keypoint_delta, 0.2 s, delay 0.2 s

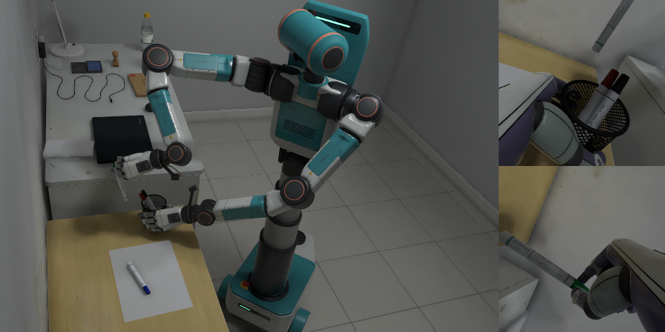R -298 1012 1302, -73 38 57, -59 9 -80, 0, tips 16 43 120, 15 67 122, 7 33 71, -8 29 64, -17 31 57. L -182 1211 1327, -55 50 67, 78 0 63, 78, tips 15 -4 122, 21 -100 120, 5 -93 123, -12 -93 120, -28 -92 103. Camera 1267, 8 59 81, 99 -13 0

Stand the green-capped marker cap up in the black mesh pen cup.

R514505522461495448468494434t502514493i502487497m500500500r500499500l500500500 L499500501489499490512499509t501482499i500504501m500510500r500500500
